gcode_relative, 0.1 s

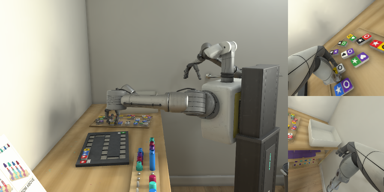R 547 -424 1061, 0 0 -100, 100 0 0, 104, tips 9 -10 133, 25 112 135, 7 113 135, -11 113 131. L 757 171 822, 0 0 -100, -80 -59 0, 12, tips 15 -30 134, 17 -71 135, 7 -47 80, -11 -43 71. Base. Camera -593 1269 1349, 68 -70 -20, -72 -69 -2

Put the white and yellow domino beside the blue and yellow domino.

T2 G91 G1 X0.0 Y0.0 Z0.0 A0.0 B0.0 C0.0 S9.4
T2 M100 (thumb) -0.6 -1.5 0.1
